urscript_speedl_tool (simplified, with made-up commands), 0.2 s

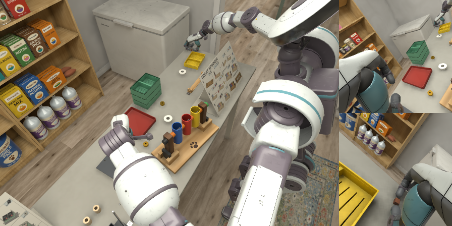R 124 1107 1628, -5 100 2, -94 -6 32, 11, tips 25 36 133, 26 81 135, 9 54 93. L -217 753 530, -5 98 20, 33 21 -92, 14, tips 24 -34 133, 26 -83 135, 9 -54 93. Base. Camera 1907, -4 76 65, 100 6 0

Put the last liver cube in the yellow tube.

right: speedl(in_tool([0.000, 0.000, 0.000, 0.00, 0.00, 0.00]), a=5)
right: rq_move(242)
right: set_thumb([-0.003, 0.005, 0.000])
right: set_index([0.002, -0.011, 0.000])
right: set_middle([0.000, 0.000, 0.000])
left: speedl(in_tool([0.000, 0.000, 0.000, 0.00, 0.00, 0.00]), a=5)
left: rq_move(223)
left: set_thumb([0.000, 0.000, 0.000])
left: set_index([0.000, 0.000, 0.000])
left: set_middle([0.000, 0.000, 0.000])
set_base([0.000, 0.000, 0.00])
